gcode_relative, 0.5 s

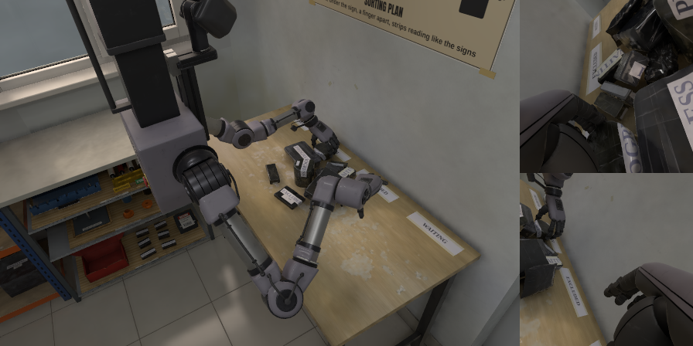R 499 -310 225, 31 2 -95, 75 61 26, 96, tips 15 -12 123, 26 105 124, 5 106 125, -16 106 122, -40 102 103. L 680 163 34, 17 6 -98, -35 94 0, 80, tips 15 0 125, 25 -96 127, 5 -95 125, -15 -93 122, -38 -93 108. Base. Camera -110 -904 1075, 30 69 -66, 88 -47 -9

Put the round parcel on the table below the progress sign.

T2 G91 G1 X-1.1 Y1.4 Z28.3 A0.0 B0.0 C0.0 S64.6
